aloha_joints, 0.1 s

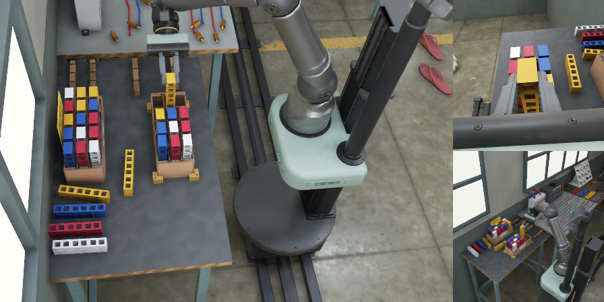R joints -14 24 -45 109 66 104 40, 467 24 1026, 0 91 -42, 100 0 0, 22. Torso joints 410. Base. Camera 562 994 2093, -16 -56 -81, -98 15 9
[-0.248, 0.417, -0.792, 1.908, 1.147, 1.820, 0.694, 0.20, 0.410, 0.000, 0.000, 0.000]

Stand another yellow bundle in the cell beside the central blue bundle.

[-0.234, 0.454, -0.777, 1.937, 1.152, 1.798, 0.635, 0.13, 0.410, 0.000, 0.000, 0.000]
